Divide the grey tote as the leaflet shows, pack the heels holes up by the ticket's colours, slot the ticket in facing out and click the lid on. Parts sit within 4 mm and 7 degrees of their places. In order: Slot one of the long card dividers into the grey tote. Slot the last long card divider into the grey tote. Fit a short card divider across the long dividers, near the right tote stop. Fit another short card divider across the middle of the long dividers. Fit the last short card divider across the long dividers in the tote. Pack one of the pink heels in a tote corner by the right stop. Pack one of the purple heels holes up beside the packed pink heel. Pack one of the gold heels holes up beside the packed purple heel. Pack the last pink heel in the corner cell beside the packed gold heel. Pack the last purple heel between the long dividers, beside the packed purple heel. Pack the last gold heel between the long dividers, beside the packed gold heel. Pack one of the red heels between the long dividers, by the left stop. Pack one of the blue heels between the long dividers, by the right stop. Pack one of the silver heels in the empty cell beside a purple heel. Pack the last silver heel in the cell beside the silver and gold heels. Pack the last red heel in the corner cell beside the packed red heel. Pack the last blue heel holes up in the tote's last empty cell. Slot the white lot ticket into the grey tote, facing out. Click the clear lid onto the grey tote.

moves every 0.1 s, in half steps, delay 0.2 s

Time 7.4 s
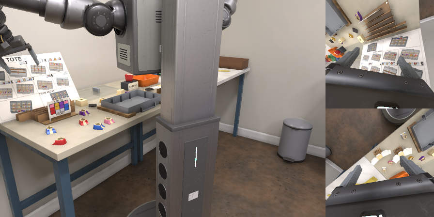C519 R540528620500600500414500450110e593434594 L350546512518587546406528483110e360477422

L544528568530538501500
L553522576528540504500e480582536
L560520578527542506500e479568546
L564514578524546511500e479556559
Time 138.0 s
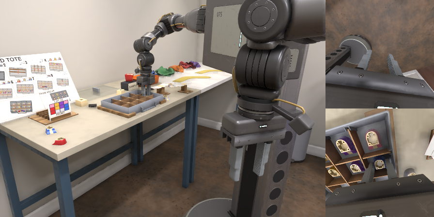C519 R475601586500600500559500581031e506497625 L541569354500600500405500468046e590484324

hold
R500500500500500500510
R500500500500500500504
hold
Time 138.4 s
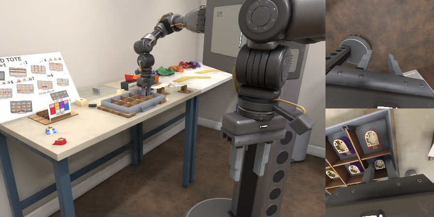C519 R475601586500600500559500581031e506498626 L541569354500600500405500468046e590484324

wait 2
R500498500
R500494500
R500478500
R500460500
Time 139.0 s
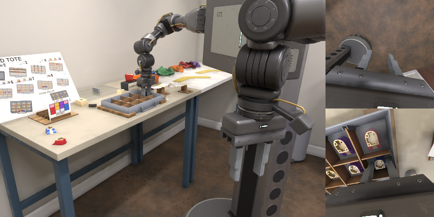C519 R475601586500600500559500581035e506498626 L541569354500600500405500468046e590484324

R500440500
R497430497
R480432481500494500500
R457442463500490500500
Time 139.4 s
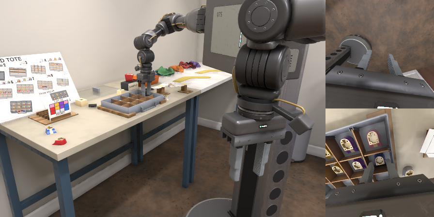C519 R475593586500600500559500581035e509497627 L541569354500600500405500468046e590484324

R437458446500486500500
R429470438501484497500
R423478434501482497500
R422480432500482500500
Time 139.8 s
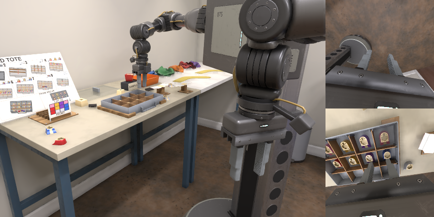C519 R468582580499600500554501584035e503494624 L541569354500600500405500468046e590484324

R419484429498482501500e419474429
R419486429500480500500e422470424
R415484428501480502500e427470420
R417486427501482502500
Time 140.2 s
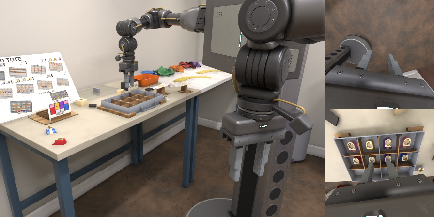C519 R452578566501600500543500590035e486490612 L541569354500600500405500468046e589484324

R422486432500482500500
R429490440500484500500
R446492456500488500500
R465496469499492503500
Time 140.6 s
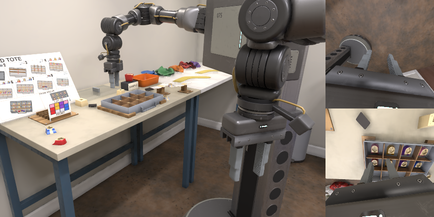C519 R435575552500600500530500595035e472485595 L541569354500600500405500468046e590484324

R483496484
hold
R500498500500500500500
R501500502
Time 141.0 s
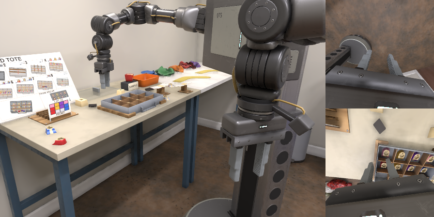C519 R427574545500600500524500597035e466485587 L540569354500600500405500468046e590484324

hold
B500500498
B500500491
B500500480
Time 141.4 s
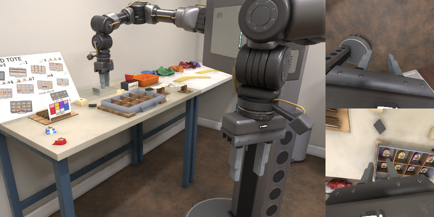C519 R427574546500600500524500597035e466484587 L541569354500600500405500468046e590484324

B500500469
L497498503 B500500460
R501500504 B500500451
R501500504 B500500442
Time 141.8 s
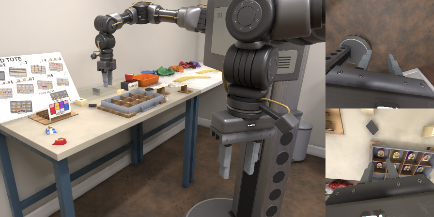C519 R430574553500600500529500596035e471484592 L534569356500600500404500473046e582484324

B500500435
B500500429
L499500503 B500500424
R503500501 B500500420
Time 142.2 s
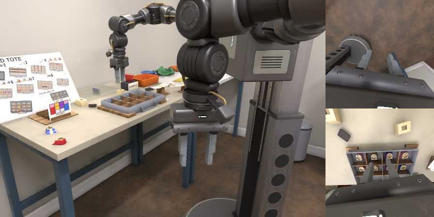C519 R446574582500600500546500589035e497485615 L511569368500600500400500491046e547484329

B500500418
B500500416
B500500417
B500500417
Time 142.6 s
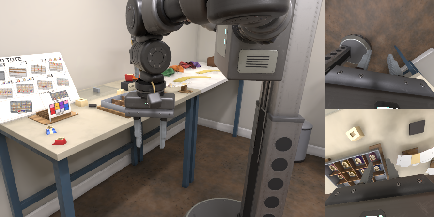C519 R472574612500600500566500575035e530485632 L485569390500600500401500514046e511484343

B500500421
B500500425
R500500500 B500500431
B500500438
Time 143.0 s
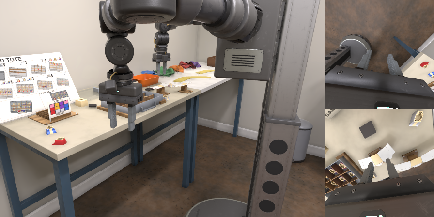C519 R501574633500600500580500560035e557485640 L468569413500600500406500535046e487484358

L501500497 B500500447
B500500455
R497498499 B500500464
L499500498 B500500475
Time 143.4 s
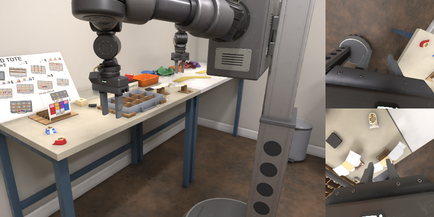C519 R530574647500600500590500544035e586485643 L457569436500600500414500551046e465484379

B500500484
R497500497 L501500496 B502500494
B511500499
B526500501
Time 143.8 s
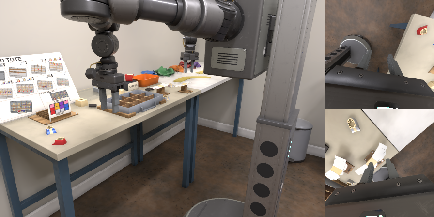C519 R543574651500600500593500537035e599485642 L453569447500600500419500558046e457484389

R495502504 B542500500
B553500500
B558500500
B556500500
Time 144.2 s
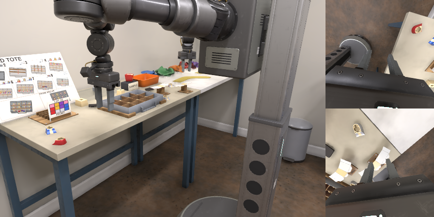C519 R533573657499600500593500537035e587485651 L444568453500600500419500558046e445484398

B548500500
B535500500
B519500500
hold
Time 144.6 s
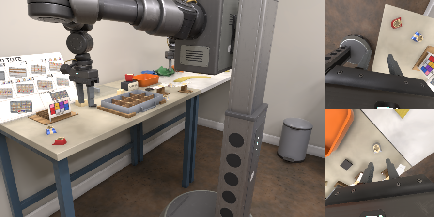C519 R514574671500600500593500537035e570485663 L424569466500600500419501558046e428484410

hold
hold
hold
hold
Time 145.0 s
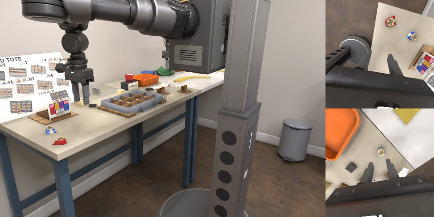C519 R512574672500600500593500537035e568485664 L423569468500600500419500558046e427484410

hold
hold
hold
R502516499500500500510
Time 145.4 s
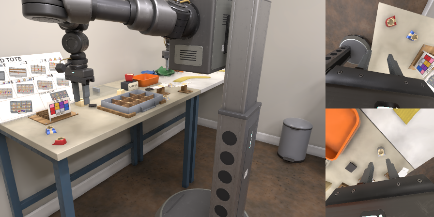C519 R512574672500600500593500537035e569485664 L422569468500600500419500558046e427484410

R503538501
R505564503
R508572504
R507562502
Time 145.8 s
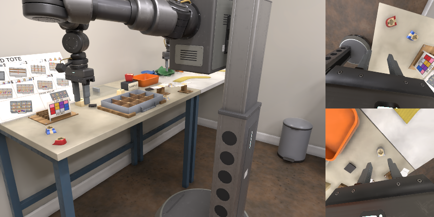C519 R512577672500600500593500537045e568486664 L423569468500600500419500558046e427484410

R504544501
R502522499
hold
hold
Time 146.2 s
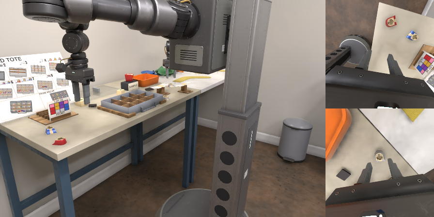C519 R514590672500600500593500537045e567494664 L423569468500600500419500558046e427484410

hold
R500512500
R502526499
R501544497500502500500
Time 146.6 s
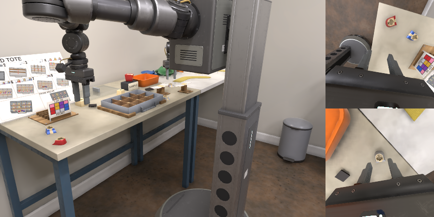C519 R514591672500600500593500537045e567494664 L423569468500600500419500558046e427484410

R500550500
R502544499
R500530500
R500514500
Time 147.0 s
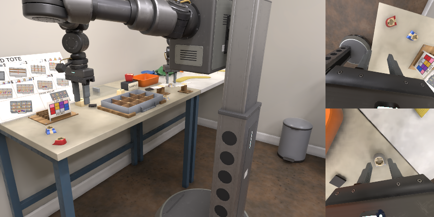C519 R514600672500600500593500536045e565499664 L423569468500600500419500558046e427484410

hold
R500500500
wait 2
R500500500500500500481
hold
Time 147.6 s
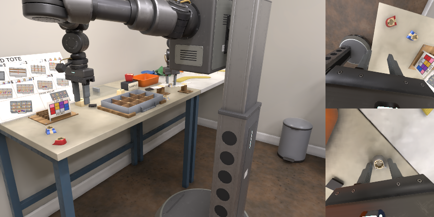C519 R514602672500600500593500536045e565500663 L423569468500600500419500558046e427484410

hold
hold
hold
hold
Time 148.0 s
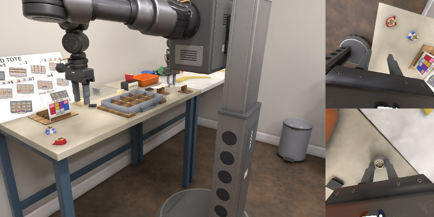C519 R514602672500600500593500536031e565500663 L423569468500600500419500558046e427484410

R500488500500500500494
R500468500
R498444494e508462504
R498426486500498500500
R492422469500494500500
R483430447500492500500
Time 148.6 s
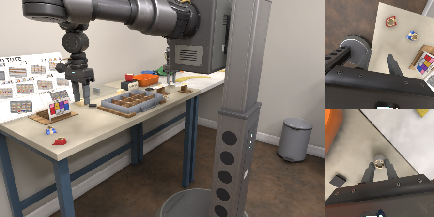C519 R514594672500600500593500536031e567494664 L423569468500600500419500558046e427484410

R477444426499488498500
R472462410499486498500
R469476401500486500500e457480490
R467486393500484500500e441472485
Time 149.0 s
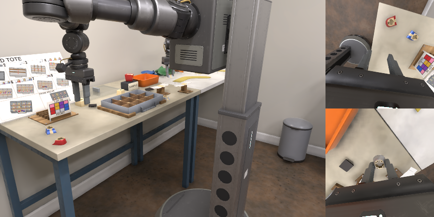C519 R511582662500600501591500541031e566489664 L423569468500600500419500558046e427484410

R466492391498484501500e431474480
R467496387497482499500e423486476
R467500387498482501500e420496471
R465500387500482500500
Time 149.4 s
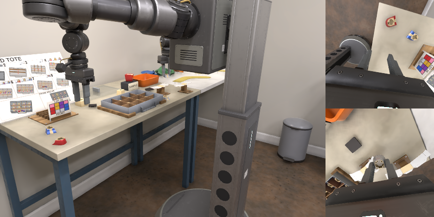C519 R504578642500600501586500550031e555484661 L423569468500600500419500558046e427484410

R466500389500484500500
R464500385498484501500
R467500387498484501500
R466500385498482501500
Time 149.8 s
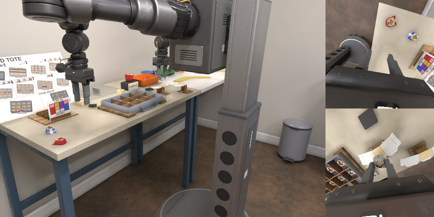C519 R496578619500600501580500561031e538484654 L423569468500600500419500558046e427484410

R466500389500482500500e409498430
R466500389500484500500e410498419
R465502387500484500500e414500413
R467504387500484500500e421494407
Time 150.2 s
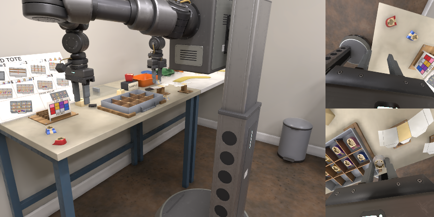C519 R489578596500600500572500570031e519485642 L423569468500600500419500558046e427484410

R468510391500482500500e427486399
R470514398500484500500e437496404
R475522420498488501500e455514430
R484528448498492501500
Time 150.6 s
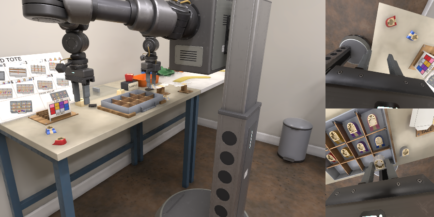C519 R482579574500600501563500578031e502483624 L423569468500600500419500558046e427485410

R493524479
R500514494
hold
hold
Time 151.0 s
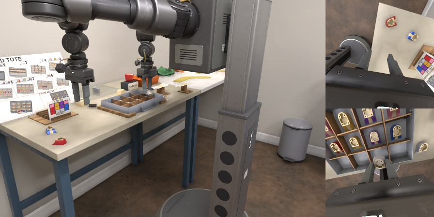C519 R478585562500600500558500581031e495487613 L423569468500600500419500558046e427484410

hold
R498518501
R498538501
R498558501
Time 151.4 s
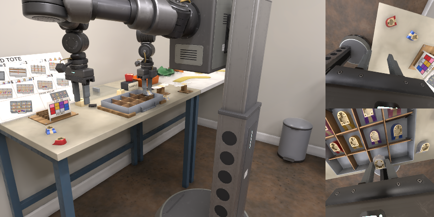C519 R478585562500600500558500581031e495488613 L423569468500600500419500558046e427484410

R498564501
R500558500
R502544499
R502524499
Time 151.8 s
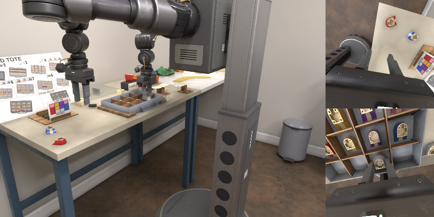C519 R478596562500600500558500581031e494498611 L423569468500600500419500558046e427484410

hold
hold
hold
R501500502500500500510
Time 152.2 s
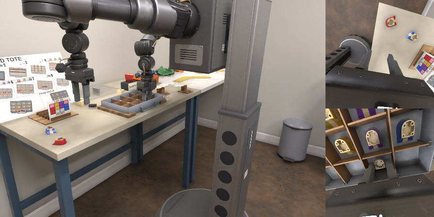C519 R478601562500600500558500581031e494500611 L423569468500600500419500558046e427484410

R501498502500500500505
hold
R500498500
hold
hold
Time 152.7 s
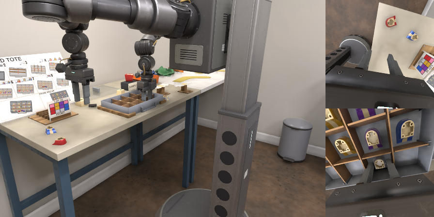C519 R478600562500600500558500581036e494500611 L423569468500600500419500558046e427484410

R500488500
R500470500
R500448500
R500430500e502438506
R510428513
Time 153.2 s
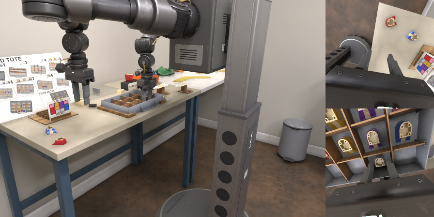C519 R478595562500600500558500581036e494496612 L423569468500600500419500558046e427484410

R528438535500502500500
R548460560500506500500
R560480578499508498500
R567498586499508498500
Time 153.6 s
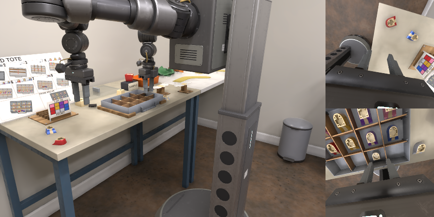C519 R481584566499600500559500581036e497487616 L423569467500600500419500558046e427484410

R569508587500508500500
R567516582500506500500
R561524575502506499500e563514568
R548532559501506497500e549520550
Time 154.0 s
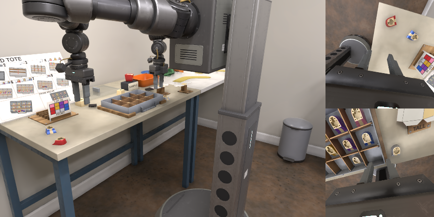C519 R496584585499600500564501577036e512486636 L423569468500600500419500558046e427484410

R528534537e530522530
R512526517
R504514505500500500500
hold
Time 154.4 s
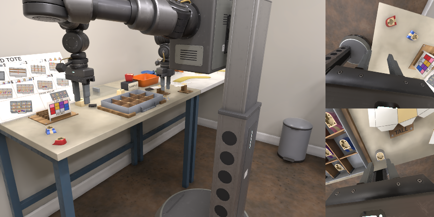C519 R503590593500600500566500575036e519491643 L423569468500600500419500558046e427484410

hold
hold
R500512500500500500503
R498526501
R500542500
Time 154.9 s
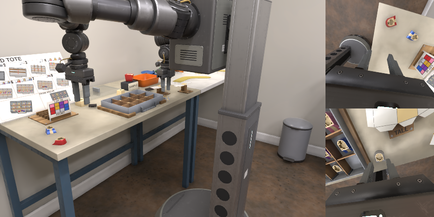C519 R503590593500600500566500575036e519491643 L423569468500600500419500558046e427484410

R500550500
R500544500
R500530500
R500514500
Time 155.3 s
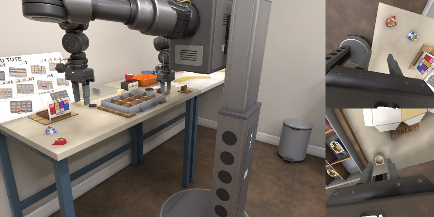C519 R503598593500600500566500575039e519498643 L423569468500600500419500558046e427484410

hold
hold
hold
R501500502500500500487
hold
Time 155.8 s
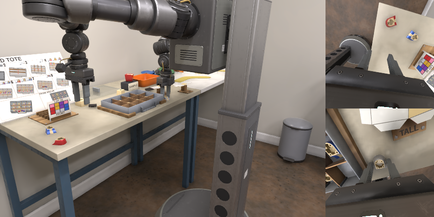C519 R503602593500600500566500575039e519501643 L423569468500600500419500558046e427484410

hold
hold
hold
hold
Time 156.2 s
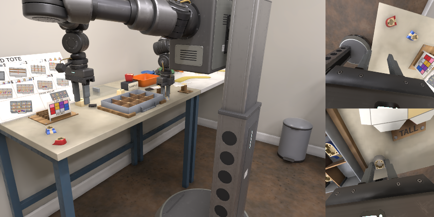C519 R503602594500600500566500575031e519501643 L423569468500600500419500558046e427484410

R502488499500500500494
R502468499
R496444495
R490424488
R479420473e476426476
R467428456500498500500
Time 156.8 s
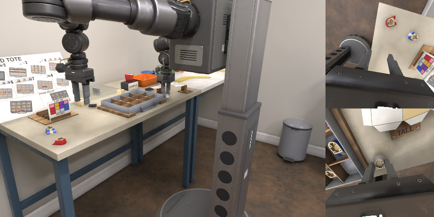C519 R503594593500600500566500575031e519493643 L423569468500600500419500558046e427484410

R453444435500496500500
R440460420500494500500
R433476412500494500500
R430488409500494500500
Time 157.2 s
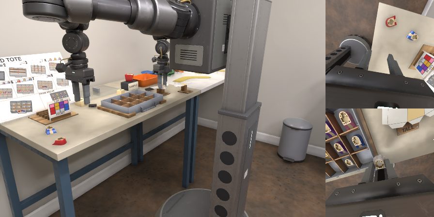C519 R495581583500600500565500576031e509483632 L423569468500600500419500558046e427484410

R431498406500494500500e439498406
R430504402500494500500e443500398
R431508406499494503500
R435516411499494503500
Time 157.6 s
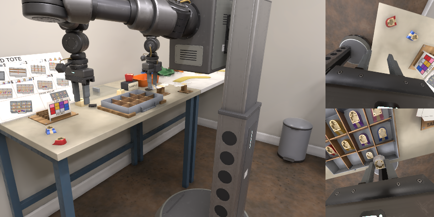C519 R481579565500600500561499579031e496482613 L423569468500600500419500558046e427484410

R448522433
R465528456500498500500
R484524482
R496514495
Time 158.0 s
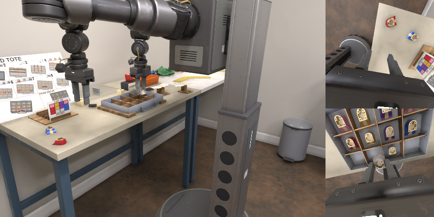C519 R470581550500600500559500581031e490485600 L423569468500600500419500558046e427485410

hold
hold
hold
R500518500
